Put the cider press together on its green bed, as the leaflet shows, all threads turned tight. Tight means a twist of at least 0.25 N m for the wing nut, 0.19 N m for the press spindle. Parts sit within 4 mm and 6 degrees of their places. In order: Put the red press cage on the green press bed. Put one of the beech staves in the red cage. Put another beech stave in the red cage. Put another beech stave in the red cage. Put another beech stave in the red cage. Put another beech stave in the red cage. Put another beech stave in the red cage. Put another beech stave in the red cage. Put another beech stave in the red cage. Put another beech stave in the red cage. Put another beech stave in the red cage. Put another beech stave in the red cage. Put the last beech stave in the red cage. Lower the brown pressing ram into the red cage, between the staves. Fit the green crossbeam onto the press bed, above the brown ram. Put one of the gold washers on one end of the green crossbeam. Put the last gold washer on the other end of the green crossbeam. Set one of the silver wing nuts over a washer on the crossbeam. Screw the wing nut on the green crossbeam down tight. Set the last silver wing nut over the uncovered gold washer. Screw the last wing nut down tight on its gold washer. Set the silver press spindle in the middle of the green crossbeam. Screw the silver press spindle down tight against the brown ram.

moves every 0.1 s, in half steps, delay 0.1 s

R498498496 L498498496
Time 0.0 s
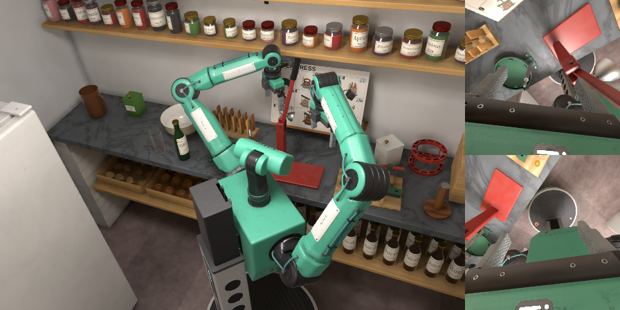C542 R557735529500600500539500408110e569701439 L518748603499600500539500408110e430718598

L484504498e489518517
L460512500e471540525
L434524504e447558523
L412530506
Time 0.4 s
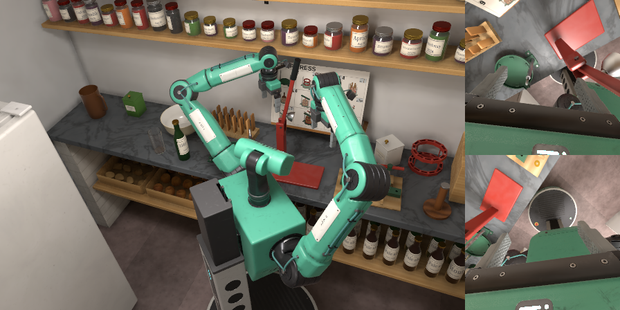C542 R557735529500600500539500408110e569701439 L513750603499600500539500408110e427722601

L402534506e425578506
L401534505e422572483
L415530503e428548460
L433522502e445534460
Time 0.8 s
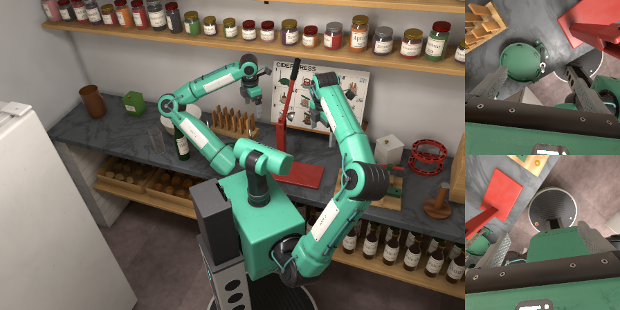C542 R557735529500600500539500408110e569701439 L494758605500600500539500408110e411738601

L457514500e468522476
R501500498 Le488512493
hold
hold
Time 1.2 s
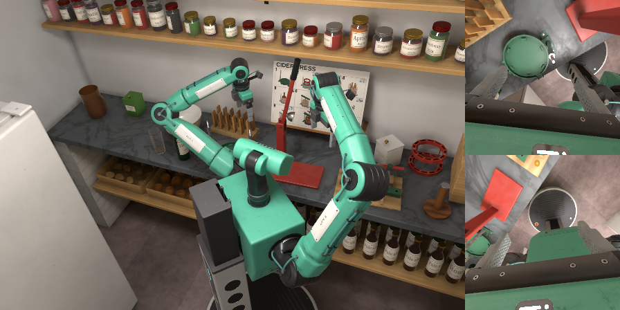C542 R557735529500600500539500408110e569701439 L487761606500600500539500408110e403744596

hold
hold
hold
L496496495
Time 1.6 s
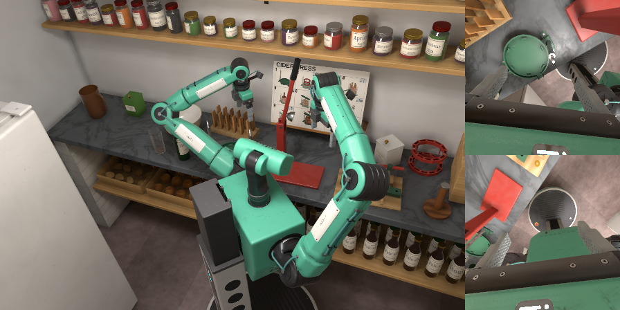C542 R557735529500600500539500408110e569701439 L487760606499600500539500408110e403743596

L496494495
hold
L498498496
hold
hold
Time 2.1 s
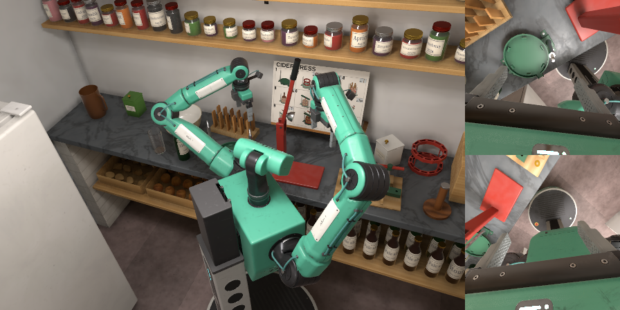C542 R557735529500600500539500408110e569701439 L486760605499600500539500408110e403743596

R498496496 L498494496
R498486496e500488500 L498486496e500488500
R498474496e500476500 L500474497e500476500
R498464496e502464501 L500464497e499466502
R498458496e500460503 L500456497e502460501
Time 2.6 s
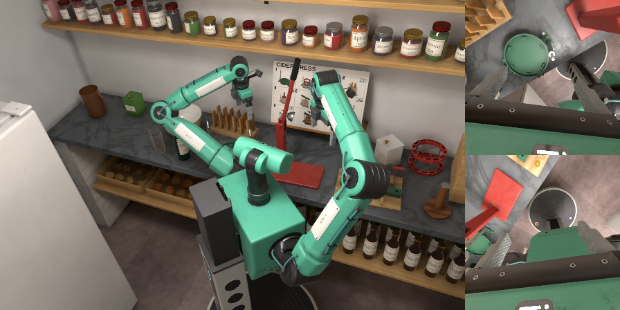C542 R557732529500600500539500408110e569698439 L486757605499600500539500408110e403741595

R500448497e498456503 L498446496e503454500
R500448497e498456503 L498448496e503454500
R498450496e500456503 L498450496e500454500
R498454496e502456501 L500454497e502456501
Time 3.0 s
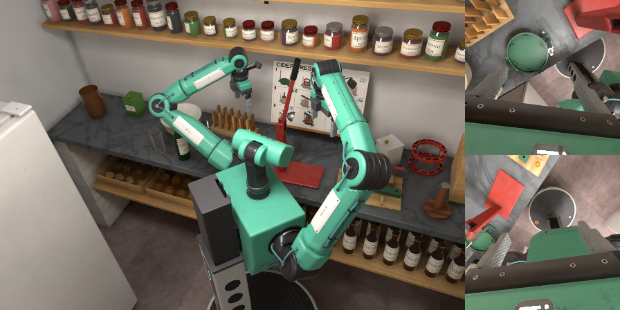C542 R557722529500600500539500408110e569690439 L486747605499600500539500408110e403731595

R500456497e500456503 L500454497e502456501
R500456497e499458502 L500456497e502458501
R500456497e499458502 L500458497e500460500
R498456496e500458503 L498456496e500460500
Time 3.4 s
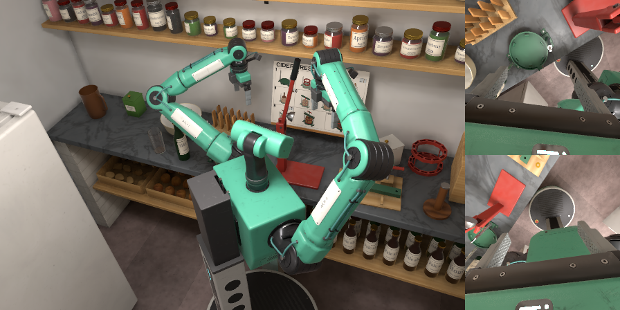C542 R557713529500600500539500408110e569680439 L486738605499600500539500408110e403722595

R498458496e502458501 L498456496e499460502
R498456496e502458501 L498456496e499458502
R500456497e500458503 L500456497e500458503
R500456497e499458502 L500454497e502458501
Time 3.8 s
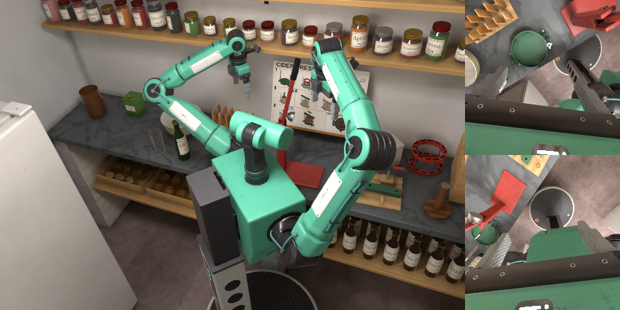C542 R557704529500600500539500408110e569672439 L486729605499600500539500408110e403713595

R498460496e500458500 L500458497e499460502
R498458496e500458500 L498458496e499460502
R498456496e502458501 L498456496e499458502
R498454496e500458503 L498454496e500458500
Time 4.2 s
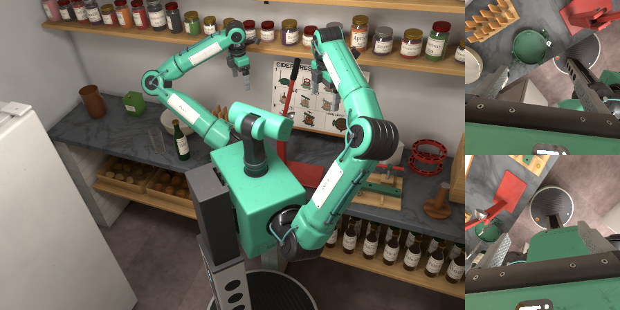C542 R557695529500600500539500408110e569663439 L486720605499600500539500408110e403704595

R498456496e500458503 L500456497e500458500
R498458496e499458502 L500458497e499460502
R498464496e500458500 L498464496e498462503
R498472496e503462500 L498472496e496470505
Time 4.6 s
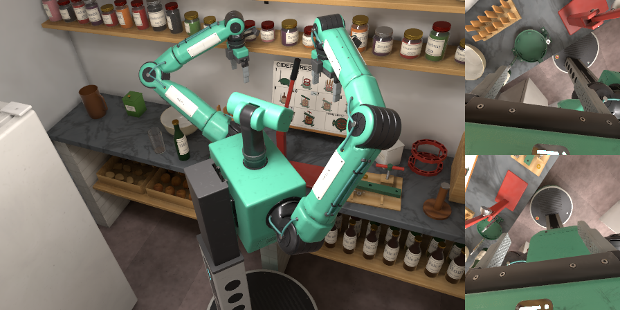C542 R557687529500600500539500408110e569654439 L486712605499600500539500408110e403695595

R498484496e503476500 L498482496e498482503
R500494497
hold
hold
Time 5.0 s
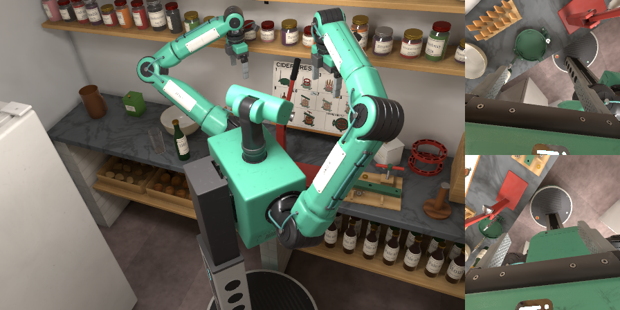C542 R557683529500600500539500408110e569648439 L486708605499600500539500408110e403691596

hold
hold
L498498496 B500499503
B499495512
B498488526
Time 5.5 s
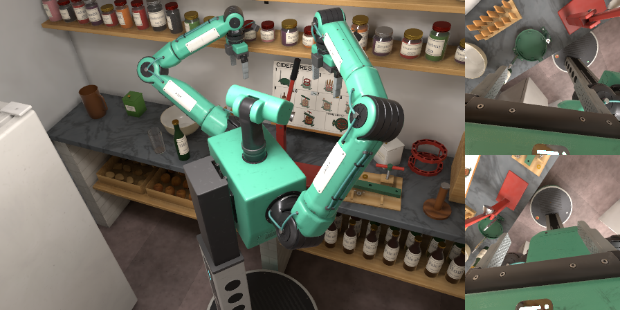C542 R557683529500600500540500408110e569649439 L486708605499600500539500408110e403691595

B497482541
B496476554
B495472564
B495469571
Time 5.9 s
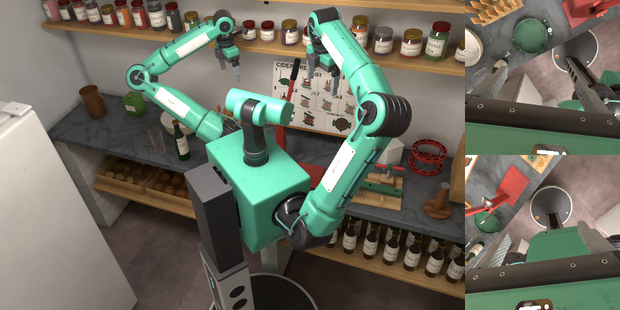C542 R553683530500600500549500413110e575649441 L474708598499600500549500413110e393691579

B495468575
B495467575
B495468572
B496471565
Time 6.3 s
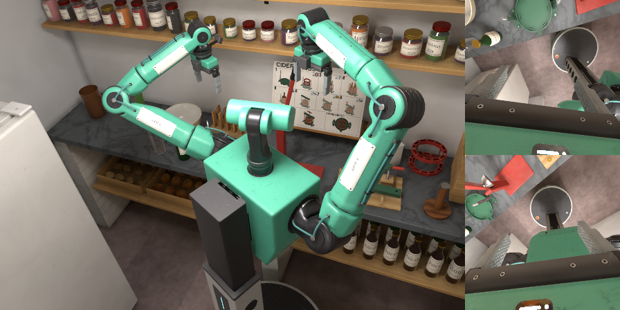C542 R545683530500600500567500425110e585649449 L453708580499600500566500425110e378691544

B496476556
B497481544
B497487530
B499494515
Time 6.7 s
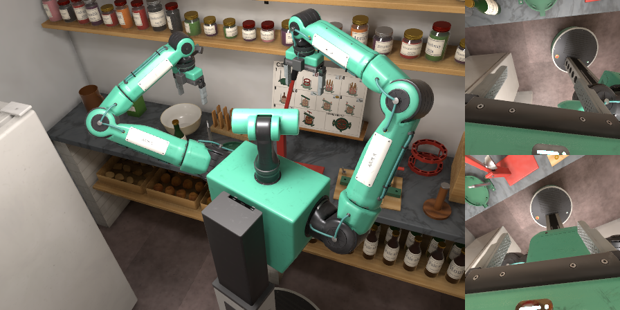C542 R539683529500600500578500437110e592649456 L441708563499600500578500437110e372691516

hold
hold
hold
hold
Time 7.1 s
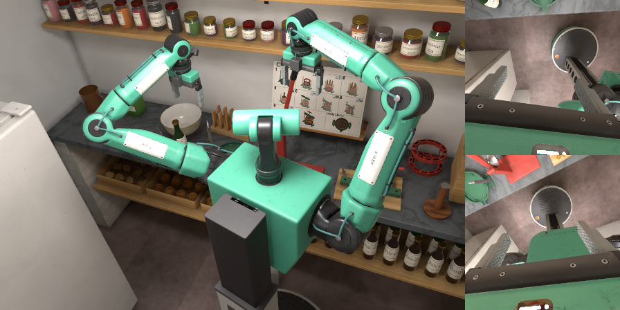C542 R538683530500600500580500440110e593649457 L439708561499600499579500439110e371691511

hold
hold
hold
hold
